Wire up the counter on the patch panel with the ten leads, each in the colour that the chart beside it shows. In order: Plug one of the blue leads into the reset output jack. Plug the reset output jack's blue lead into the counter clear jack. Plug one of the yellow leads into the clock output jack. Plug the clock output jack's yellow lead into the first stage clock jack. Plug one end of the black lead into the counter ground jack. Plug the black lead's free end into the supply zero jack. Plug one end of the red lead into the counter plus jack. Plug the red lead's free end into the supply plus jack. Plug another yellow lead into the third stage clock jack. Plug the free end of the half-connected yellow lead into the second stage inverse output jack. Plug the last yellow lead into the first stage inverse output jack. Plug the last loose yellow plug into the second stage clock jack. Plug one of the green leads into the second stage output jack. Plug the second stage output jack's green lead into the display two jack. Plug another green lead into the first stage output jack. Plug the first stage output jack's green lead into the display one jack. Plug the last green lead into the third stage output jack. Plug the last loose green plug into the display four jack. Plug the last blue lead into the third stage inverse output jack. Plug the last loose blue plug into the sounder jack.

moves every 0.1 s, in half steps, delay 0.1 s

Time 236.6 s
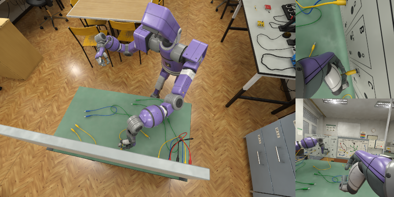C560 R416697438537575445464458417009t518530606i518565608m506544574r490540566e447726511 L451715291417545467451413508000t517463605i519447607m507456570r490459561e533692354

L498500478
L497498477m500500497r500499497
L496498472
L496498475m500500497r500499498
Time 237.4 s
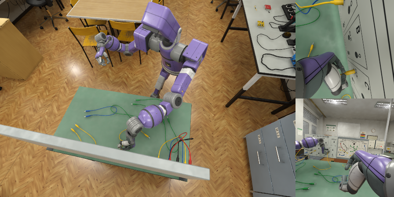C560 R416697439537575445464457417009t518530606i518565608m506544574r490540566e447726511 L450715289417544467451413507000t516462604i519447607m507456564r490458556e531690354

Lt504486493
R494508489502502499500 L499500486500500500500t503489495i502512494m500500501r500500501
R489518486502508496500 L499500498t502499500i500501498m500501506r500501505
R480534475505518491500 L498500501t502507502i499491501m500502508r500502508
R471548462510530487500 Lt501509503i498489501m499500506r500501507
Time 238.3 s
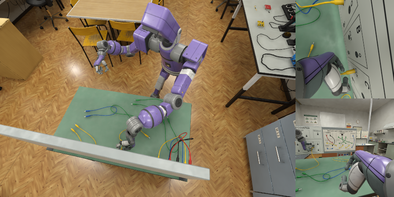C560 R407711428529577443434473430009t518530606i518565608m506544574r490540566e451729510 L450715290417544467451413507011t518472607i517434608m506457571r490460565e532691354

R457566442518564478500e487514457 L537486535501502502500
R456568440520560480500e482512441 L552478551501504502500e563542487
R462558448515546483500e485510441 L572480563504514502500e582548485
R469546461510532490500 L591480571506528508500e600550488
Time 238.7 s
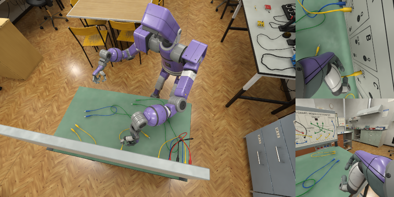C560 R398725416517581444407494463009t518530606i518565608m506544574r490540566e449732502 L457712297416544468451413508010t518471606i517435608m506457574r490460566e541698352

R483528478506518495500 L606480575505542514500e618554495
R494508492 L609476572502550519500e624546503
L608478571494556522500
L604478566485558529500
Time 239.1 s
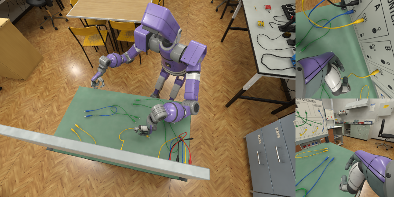C560 R394732410513583446403501478009t518530606i518565608m506544574r490540566e447733495 L477707313407537492463409517010t518471606i517435608m506457574r490460566e564709352

L597478559473554531500
L592480553465550533500
L580480544456544529500
L575480538450540526500
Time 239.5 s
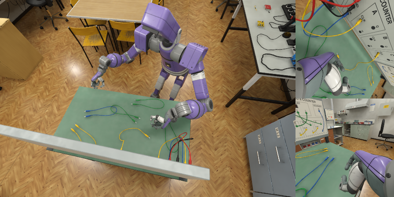C560 R394732410513583446403500478009t518530606i518565608m506544574r490540566e447733495 L498702328405519523493410543010t518471606i517435608m506457574r490460566e590717360

L567482531445534520500e564524557
L565484525439530517500e549526556
L560484522439528512500
L556486520439526509500
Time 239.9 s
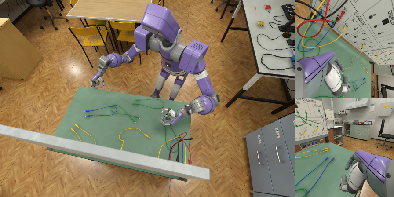C560 R394732410513583446403500478009t518530606i518565608m506544574r490540566e447733495 L513698336410519540520436574010t518471606i517435608m506457574r490460566e605722372

L555486515436526506500
L553488512436524502500
L553490510436524499500
L553492507436526496500
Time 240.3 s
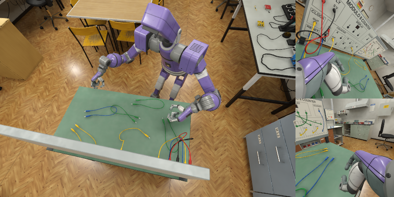C560 R394732410513583446403500478009t518530606i518565608m506544574r490540566e447733495 L525695340417536543537476590010t518471606i517435608m506457574r490460566e611725381

L554494501438526495500
L557496499437526493500
L558500493438526492500e498506507
L562504485438528492500
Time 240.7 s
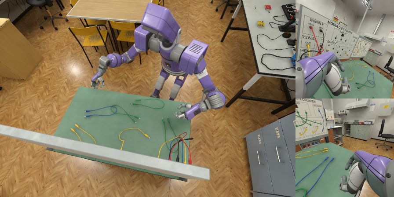C560 R394732410513583446403500478009t518530606i518565608m506544574r490540566e447733495 L537695340427558535553515584010t518471606i517435608m506457574r490460566e613727386

L558508477447526493500
L552512475459522493500
L529508482476514496500
L511504491
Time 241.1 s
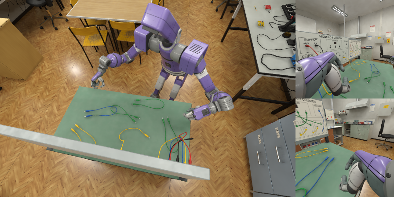C560 R394732410513583446403500478009t518530606i518565608m506544574r490540566e447733495 L550697336436573523567540562010t518471606i517435608m506457574r490460566e613727386

hold
hold
hold
B499502507
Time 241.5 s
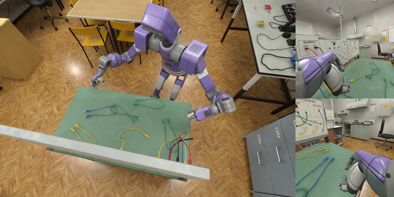C560 R394732410513583446403500478009t518530606i518565608m506544574r490540566e447733495 L551697335437575521569542558010t518471606i517435608m506457574r490460566e613727385

B498505522
L503500500 B497508540
B495511554
B494514563
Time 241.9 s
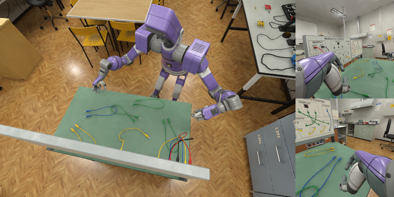C560 R401732398517583447405500470009t518530606i518565608m506544574r490540566e447733489 L564697336435575516564542564010t518471606i517435608m506457574r490460566e619727389

B494514566
B494513563
B495512555
B496509542
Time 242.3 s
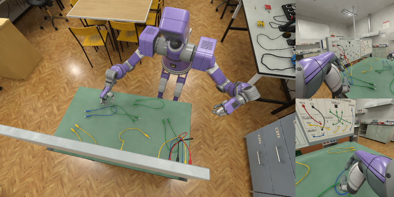C560 R422732372527583451412500452009t518530606i518565608m506544574r490540566e450733469 L594697341433575503551542575010t518471606i517435608m506457574r490460566e637727404

B498505524
L497500499499500498500 B499502511
B500503515
B501507531
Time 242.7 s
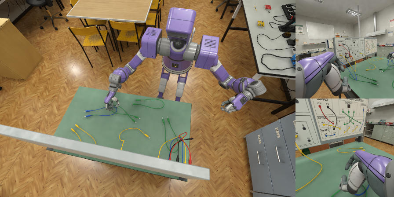C560 R430732363530583453415500447009t518530606i518565608m506544574r490540566e453733461 L604697345434575499546542578010t518471606i517435608m506457574r490460566e645727412

B501512549
B501515561
B500515566
B500515564
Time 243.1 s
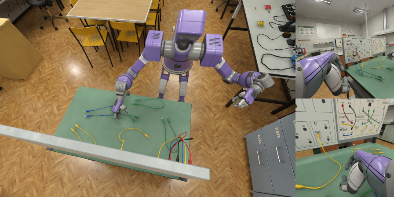C560 R455732341538583459426500432009t518530606i518565608m506544574r490540566e460733441 L630697354435575487532542585010t518471606i517435608m506457574r490460566e658726428

B501513556
B501510544
B500506527
hold
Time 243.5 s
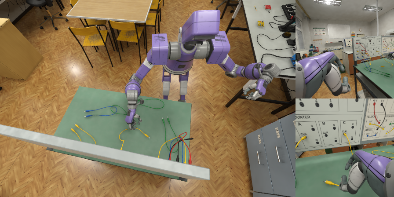C560 R475732328543583464436500424009t518530606i518565608m506544574r490540566e466733429 L647698363437575479520542588010t518471606i517435608m506457574r490460566e664727439

hold
hold
hold
hold
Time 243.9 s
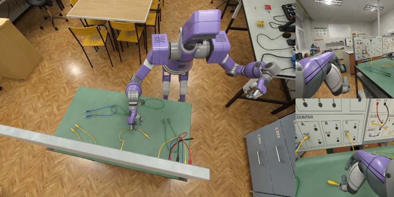C560 R476732328543583465436500423009t518530606i518565608m506544574r490540566e467733428 L647697364438575478520542588010t518471606i517435608m506457574r490460566e665727441

hold
hold
R514514488
R530530476500498500500
R538542468
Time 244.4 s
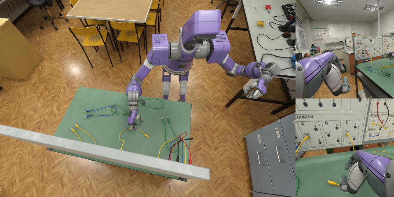C560 R477733327543583465436500423009t518530606i518565608m506544574r490540566e468734427 L647697364438575478520542588010t518471606i517435608m506457574r490460566e665726441

R536550468
R532554474498500500500
R524552480
R514546488
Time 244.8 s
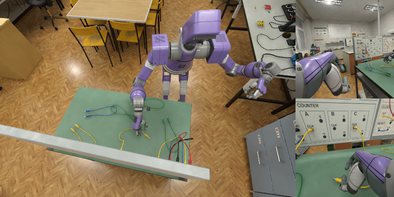C560 R485743321543583465437500422009t518530606i518565608m506544574r490540566e474737425 L647697364438575478520542589010t518471606i517435608m506457574r490460566e665726441

R508538492500498498500
R504528496
R502522500500500500500
R500520500
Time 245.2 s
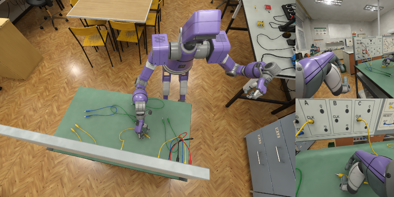C560 R487751319544582465438500422009t518530606i518565608m506544574r490540566e477739426 L647697364438575478520542588010t518471606i517435608m506457574r490460566e665726441

R500516500t500502500i500497500
R500512500t500504500i500495500
R500510500
R500506500t500503500i501495500
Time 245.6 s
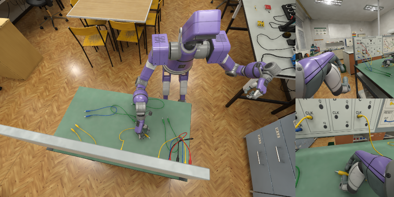C560 R487755319544583465437500422007t518531606i518562608m506544574r490540566e478740427 L647697364438575478520542588010t518471606i517435608m506457574r490460566e665726441

R500504500t500502500i501495500
R500504500t500502500i501495500
R500504500t500499500i501495500
R500506500t500504498i500494497m500500499r500500499
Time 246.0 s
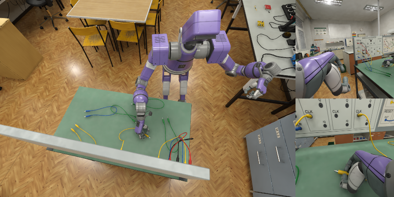C560 R487756319544583465437500422001t518534607i519557608m506544574r490540566e478740427 L647697364438575478520542588010t518471606i517435608m506457574r490460566e665726441

Rt501511494i502489493m500500497r500500497
R502498500t502517491i503486490
R500490502m500500497r500500497
R500490500t501515492i501487491m500500497r500500497
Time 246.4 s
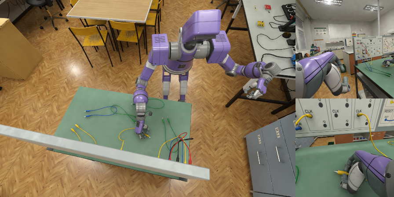C560 R487756319544583465437500422000t518534606i520555608m506544572r490540564e478740427 L647697364438575478520542588010t518471606i517435608m506457574r490460566e665726441

Rt501510495i502491495m500500497
Rt501507496i502493496m500500497r500500497
R500498500m500500497r500501497
Rm500500497
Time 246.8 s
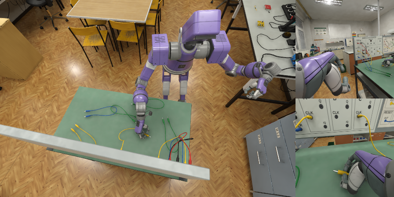C560 R487754319544583465437500422000t517534607i521555608m506544568r490540561e478740427 L647697364438575478520542588010t518471606i517435608m506457574r490460566e665726441

Rm500500497r500501497
hold
Rm500501498r500501498
R500496500t501510495i500490494
